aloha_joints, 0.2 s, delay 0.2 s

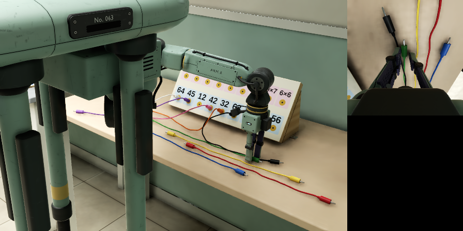R joints -40 96 94 119 -93 -84 12, 630 -138 24, 0 0 -100, -100 0 0, 21. Torso joints 614. Base. Camera -395 -631 636, 72 57 -40, 63 -77 3
[-0.704, 1.672, 1.640, 2.074, -1.628, -1.462, 0.212, 0.17, 0.614, 0.000, 0.000, 0.000]

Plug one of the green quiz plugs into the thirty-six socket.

[-0.752, 1.652, 1.625, 2.132, -1.617, -1.437, 0.201, 0.17, 0.614, 0.000, 0.000, 0.000]
